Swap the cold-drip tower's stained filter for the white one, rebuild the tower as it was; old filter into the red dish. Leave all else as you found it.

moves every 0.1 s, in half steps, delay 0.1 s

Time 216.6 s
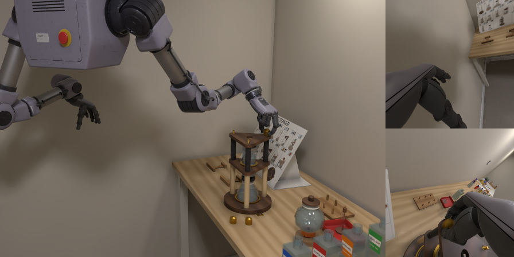C516 R573601596500600500577501436021t515529624i522565625m505566625r488542556l472539551e499561551 L383603640501600500452500412096t515512623i526395624m505394625r484394622l460398603e334569548

R499500499500382500500t500496500i500504500
R500498500501380499500
R499498499503382500500i500501500r500500502l500500502
R499500499503384500500r500499505l500499504
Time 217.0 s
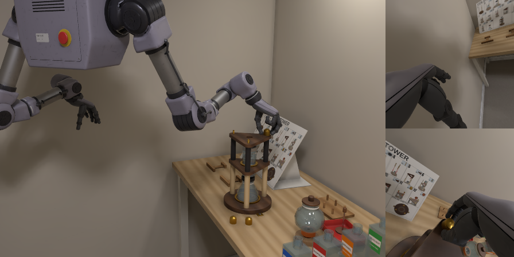C516 R572601595500600499599500514028t515526624i522569625m505568625r488542556l472539551e497570530 L383603640501600500452500412096t515512623i526395624m505394625r484394622l460398603e333569549

R499498499501382501500r500498506l500499505
R499498499501380501500r500499506l500499505
R500498500501380501500m500501500r500499505l500499504
R501500499501382501500r500500503
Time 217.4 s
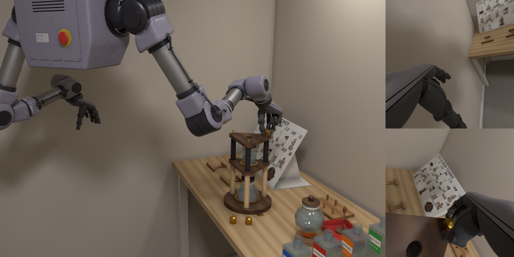C516 R572601595501600499557501582029t515525624i522569625m505569625r489540562l473538556e510565512 L383603640501600500452500412096t515512623i526395624m505394625r484394622l460398603e333569549

R501498499503384503500r500500502l500500502
R503498497502380504500t500501500i500499500m500498500
R503498500500382503500t500504500i500499500m500495500
R500498500500384503500i500497499
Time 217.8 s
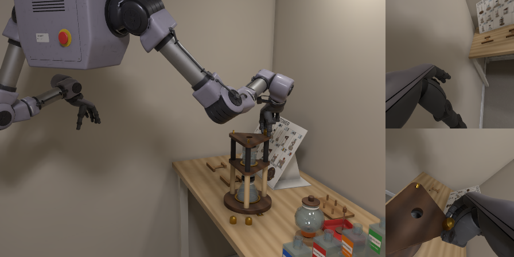C516 R573601594501600499477501597031t515525624i523573626m505569625r489540566l473538559e523555515 L383603640501600500452501412096t515512623i526395624m505394625r484394622l460398603e333569548

R496500496499396504500t500504500i500495499m500495500
R499500499500414503500t500503500m500499500
R500498500499424501500t500503500m500499499
R499498499499450501500t500502499i500498500m500497499
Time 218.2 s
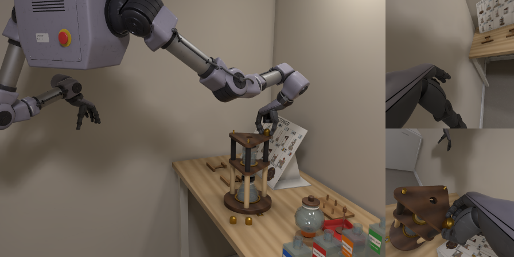C516 R573601594501600501418500557024t516529624i523570625m505565626r489540566l473538560e529543539 L383603640501600500452501412096t515512623i526395624m505394625r484394622l460398603e334569548

Rt500510497i499494499m500493498r500500498l500500498
R499500499499494499500t501518494i499490498m500490496r500500497
Rt501514496i500494498m500492497l500500497
Rt502515495i500496499m500491496r500500497
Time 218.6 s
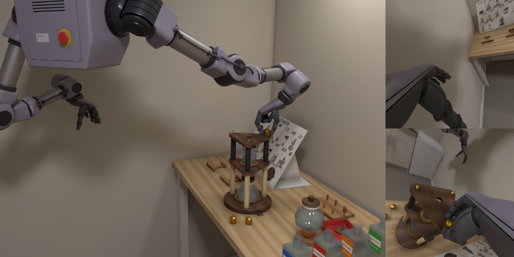C516 R573601594500600500407500538019t515531624i522565625m505565625r489540564l473538558e530535550 L383603640501600500452500412096t515512623i526395624m505394625r484394622l460398603e334569548

Rt502517494i500496499m500490496r500500497l500500498
R500500500500504500500t502520493i500495498m500489495l500500498
R500500500500528500500t502519493r500500497l500500498
R499500499500556500500t502520493i499493498m500488495l500500498
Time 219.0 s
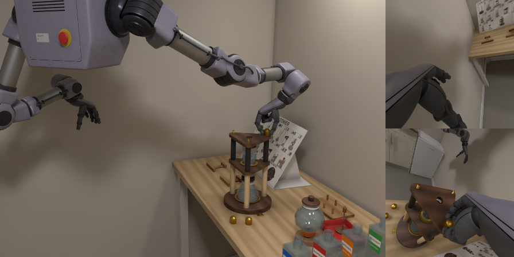C516 R573601594500600500407500538018t515532624i522565624m505564625r489540561l473538555e530535550 L383603640501600500452500412096t515512623i526395624m505394625r484394622l460398603e334569548

R499500499500570500500t502518494i500494499m500489496r500501497l500501498
R499500499500586500500t502519494i499493499m500487496l500501498
R497500500500604500500t502520493r500501498l500501498
R496500502503616500500t502519493m500487495r500501499
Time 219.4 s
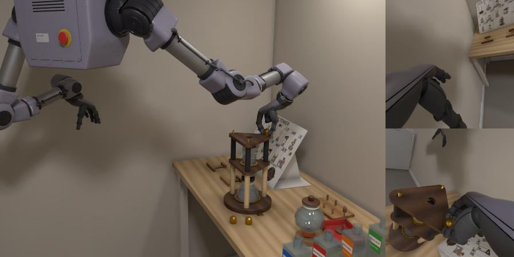C516 R573601594501600499434501575017t516532623i522565625m505565625r488541557l473539553e528548531 L383603640501600500452500412096t515512623i526395624m505394625r484394622l460398603e333569549

R496500502503618500500r500501499l500501499
R497500503504620498500
R497500503504620498500
R499500504501618499500
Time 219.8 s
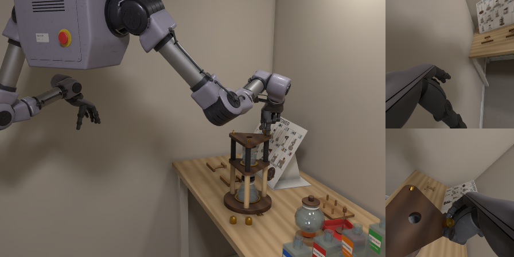C516 R572601594500600499510501599017t516532624i522565625m505564625r488542556l472540551e519558510 L383603640501600500452500412096t515512623i526395624m505394625r484394622l460398603e333569549

R499500504501618499500
R500500503501620499500
R500500503501620499500
R503500503499618499500
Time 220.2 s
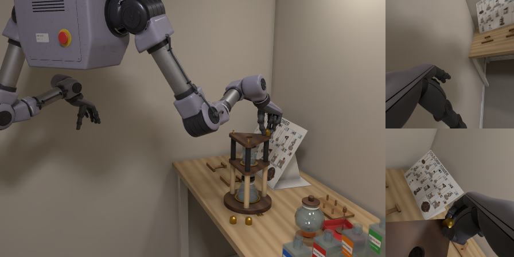C516 R572601595499600500581500559017t516532624i522565625m505564625r488542556l472540551e504568517 L383603640501600500452500412096t515512623i526395624m505394625r484394622l460398603e334569548

R503500503499618499500
R503498503499618499500
R501498501499620499500
R503498500499618499500
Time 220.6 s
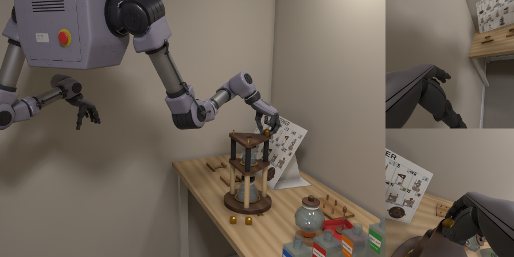C516 R572601595499600501598501479017t516531624i522564625m505563625r488542556l472540551e496568538 L383603640501600500452500412096t515512623i526395624m505394625r484394622l460398603e334569548

R503498500499616499500t501519494i500494498m500490496r500501500
R503498500497586500500t500508498i500497499m500495498
Rt501500500i500501500m500499500r500499500
R501500499500478500500t501500500m500501500r500499500
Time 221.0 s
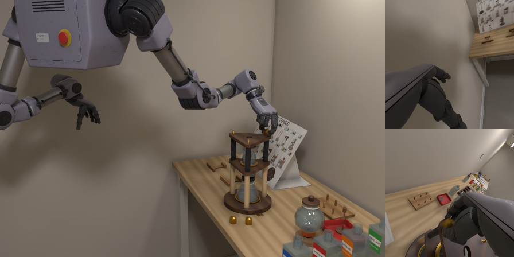C516 R573601596500600500557500418018t515531624i522564624m505564625r488543556l472540551e502556557 L383603640501600500452501412096t515512623i526395624m505394625r484394622l460398603e334569548

R500500500500430500500t501500500i500501500
R497502500500402500500t500500499i500501500m500501499
R499500499500394500500t500499499i500502500m500501499
R499500499500392500500t500497499i500503500m500503499
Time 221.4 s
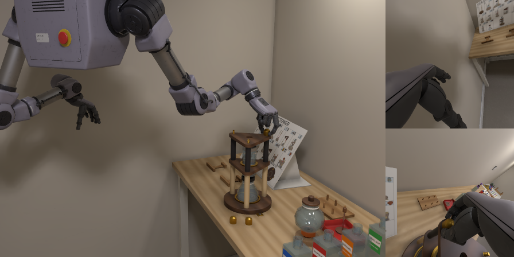C516 R573601596500600500582500443022t516529624i522566625m505566625r488542556l472540551e498563549 L383603640501600500452500412096t515512623i526395624m505394625r484394622l460398603e333569549

R499500499500392500500t500497500m500503500
R499500499501392499500i500501500m500502500
R499500499501394499500t499499501m500501501r500499504l500499503
R499500499501394501500t499499501r500499505l500499504
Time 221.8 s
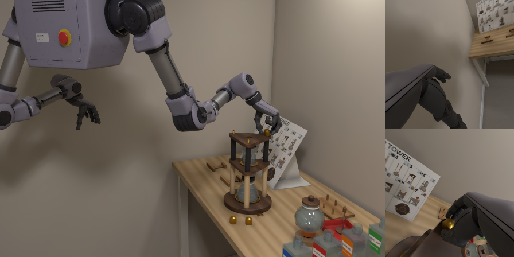C516 R572601595500600499599500515027t516526624i522568625m505569625r488542556l472540551e497570529 L383603640501600500452500412096t515512623i526395624m505394625r484394622l460398603e333569549

R499498499501392501500i500501500r500500506l500499505
R499498499501392501500i500501501r500499506l500499505
R499498499501394501500t500499500
R501500499501392501500
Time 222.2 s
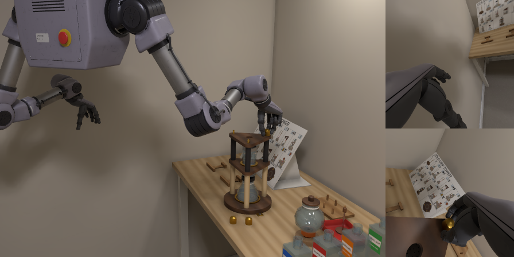C516 R572601595501600499562501578029t515525624i522569625m505569626r489541563l473538557e508566512 L383603640501600500452500412096t515512623i526395624m505394625r484394622l460398603e333569549

R501498499501394501500t500501500i500499500m500499500r500500501l500500501
R501498499503394503500t500505500i500495500m500495500r500500501
R501498499502394504500i499494500m500494500
R501498499500394503500t500505500i500498499m500494500
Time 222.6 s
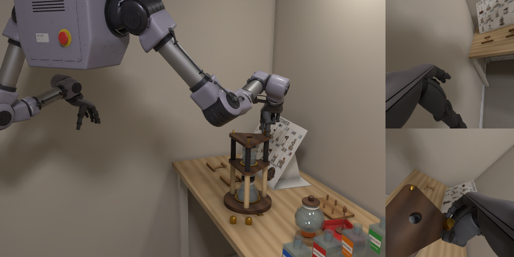C516 R572601595501600499491501600028t515526624i523570626m505568626r489540566l473538559e522557512 L383603640501600500452500412096t515512623i526395624m505394625r484394622l460398603e333569548

R500502497499394501500t500501499i499493498m500499499
R499500499500424503500t500507498i500494498m500496498r500500499l500500499
R497498500500462503500t500508498r500500497l500500498
R497500497499488501500t500509498i500495499m500495498l500500497
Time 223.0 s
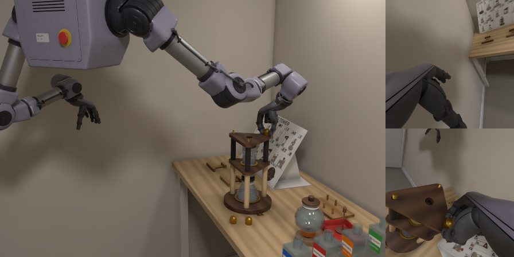C516 R573601595500600500430500572021t516529624i522566625m505565625r489540566l473538559e528548532 L383603641501600500452501412096t515512623i526395624m505394625r484394622l460398603e334569548

R499500499t501510497m500494498r500500497
Rt502511497i500495499r500500497l500500498
Rt502513497i500494499m500493498l500500498
R500500500500502500500t502513496m500492497r500501497
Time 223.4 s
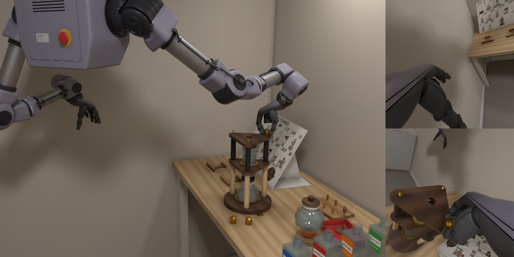C516 R573601594500600500427500568019t515530624i522565625m505565625r489540562l473538556e528546534 L383603640501600500452500412096t515512623i526395624m505394625r484394622l460398603e334569548

R500500500499534499500t502515496i499493499l500501498
R500502500499580499500t502516495i499493498m500491496
R497500497501610499500t502517494i499491497m500490496r500501499
R497500500503618500500t502518494i499490497
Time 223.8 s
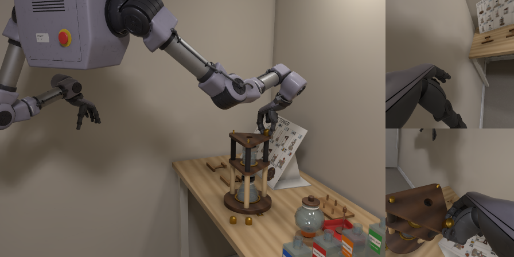C516 R573601595500600499446501584018t515531624i522564626m505564625r488541559l473539554e527551525 L383603640501600500452500412096t515512623i526395624m505394625r484394622l460398603e333569549

R497500500503620500500t503519494m500489496
R497500503501620499500t503519494i499489497l500501499
R497498503503606497500t504521493m500488496r500500499
R500498503503586497500t505522492i499488496m500487495
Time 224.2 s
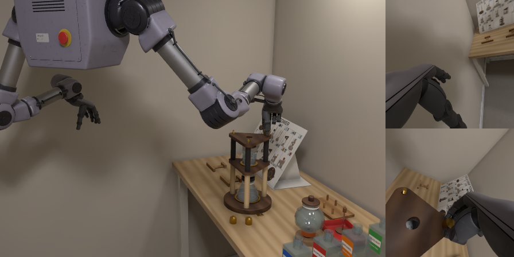C516 R572601595499600499526501597017t514532624i522564625m505564625r488542558l473539553e517560509 L383603640501600500452500412096t515512623i526395624m505394625r484394622l460398603e334569549

R501498501501574499500
R501498501500570500500t506524491i499488496m500486494r500501499l500500499
R501498501499556499500t507526490
R500498500499536499500
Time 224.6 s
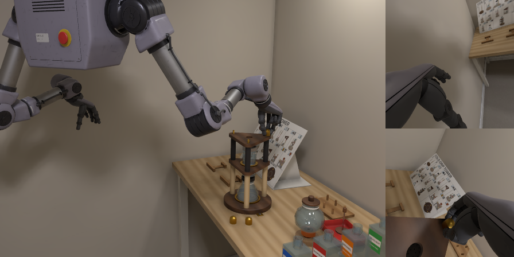C516 R572601595499600500573500568017t513531624i522563625m505564626r488542557l472540552e506567514 L383603640501600500452500412096t515512623i526395624m505394625r484394622l460398603e334569548

R501500499500498500500
R501500499
Rt509527490i499488496m500485494r500500499l500501499
hold
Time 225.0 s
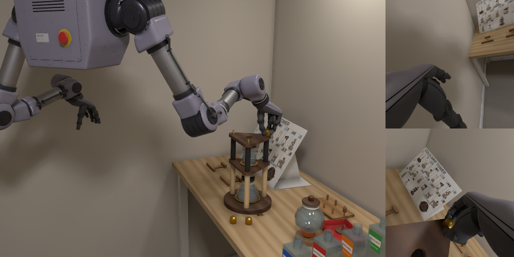C516 R572601595499600500578500562017t514531624i522563625m505564625r488543557l472540552e504568516 L383603640501600500452500412096t515512623i526395624m505394625r484394622l460398603e334569548

hold
Rt506524490i499488496m500487494
Rt503511497i500495499m500494498
Rt500499500i500501500m500500501
Rm500501500
Ri500501500
Rt501500500m500501499
Rt500499500i500501500m500502500
Rt501494500i501505500m500505500r500499502l500499501
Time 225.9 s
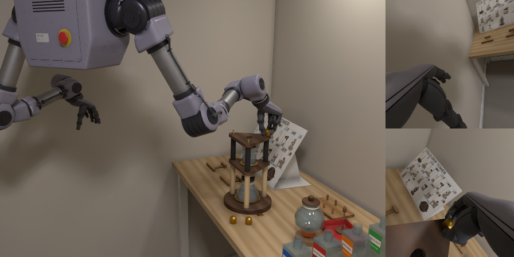C516 R572601595500600500578500562022t514529624i522566625m505566626r488543556l472541551e504568516 L383603640501600500452500412096t515512623i526395624m505394625r484394622l460398603e334569548

Rt501492500i501508500m500506500r500499505l501498505
Rt501494500i501506500r500499505l501497505
Rt500498500i500501500m500501500r500499506l501498506
Rr500499505l500499504
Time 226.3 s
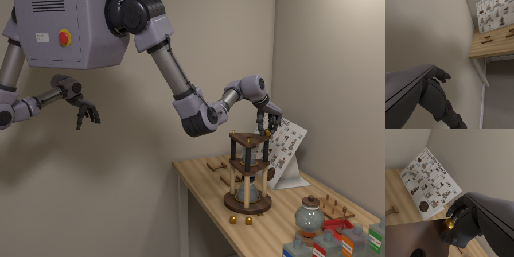C516 R572601595499600500578500562035t515522624i523573625m505572626r488541561l473538555e504568516 L383603640501600500452500412096t515512623i526395624m505394625r484394622l460398603e334569548

Rr500499504l500500503
hold
R500500500500502500500
hold
R500500500500500500500
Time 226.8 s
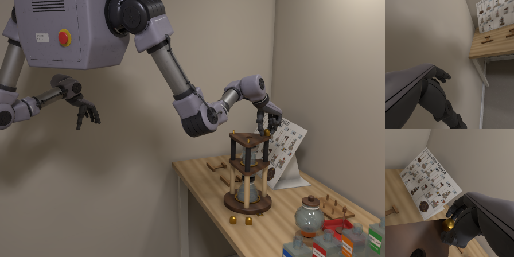C516 R572601595500600500578500562034t515522624i523571625m505571626r489540566l473537559e504568516 L383603640501600500452500412096t515512623i526395624m505394625r484394622l460398603e334569548

hold
hold
R500480500500494500500
R498460496500488500500t500499500i500501500m500501500
R501448470500484500500
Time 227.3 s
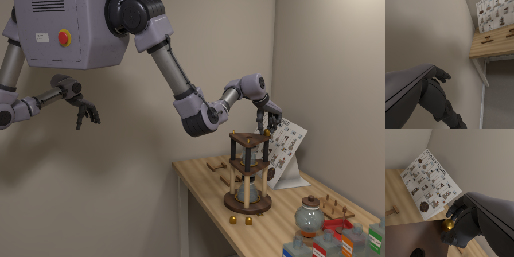C516 R572599595500600500577500564034t515522624i523571625m505571626r489540566l473537559e505568516 L383603640501600500452500412096t515512623i526395624m505394625r484394622l460398603e334569548

R497454439500482503500
R489486413499480504500
R483520401499478504500
R478550402499476504500
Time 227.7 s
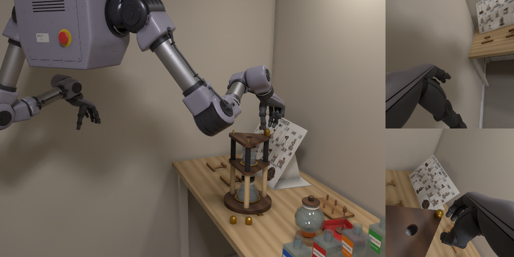C516 R571593582499600500568501574036t515521624i523572625m505572626r489540566l473537559e514561498 L383603640501600500452500412096t515512623i526395624m505394625r484394622l460398603e333569549

R478566407500474503500
R475576419500474503500
R470582422500472503500
R464586430501470501500
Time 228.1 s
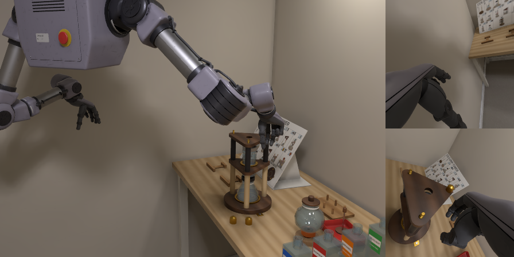C516 R565606564497600499553503585036t515521624i523572625m505572626r489540566l473537559e518546473 L383603640501600500452500412096t515512623i526395624m505394625r484394622l460398603e333569549

R460590437501468501500
R452594449501466501500
R447594460501464499500
R440596473501462499500
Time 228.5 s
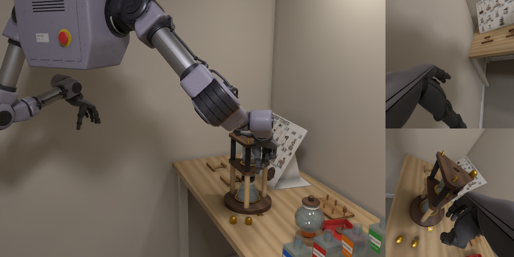C516 R557625552497600499532502595036t515521624i523572625m505572626r489540566l473537559e513545465 L383603640501600500452500412096t515512623i526395624m505394625r484394622l460398603e333569548

R439592483501462499500
R438592493501462499500
R436596497500462497500
R441594504500466497500
